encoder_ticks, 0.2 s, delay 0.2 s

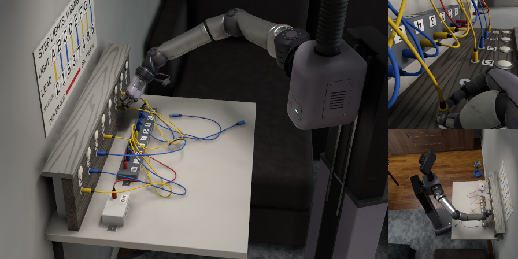R joints 77 78 73 69 -20 -34 -137, 527 -453 104, 58 -23 -78, 38 93 0, 1, tips 12 29 105, 13 48 105, 6 38 53, -8 36 47. Torso joints 833. Base. Camera 782 1289 1213, -23 -79 -57, -96 27 2
2925,2939,2883,2835,1825,1661,489,1,12,29,105,13,48,105,6,38,53,-8,36,47,833,0,0,2048

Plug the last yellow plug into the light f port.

2919,2906,2888,2782,1841,1642,479,0,15,58,92,19,22,91,6,38,53,-8,36,47,833,0,0,2048
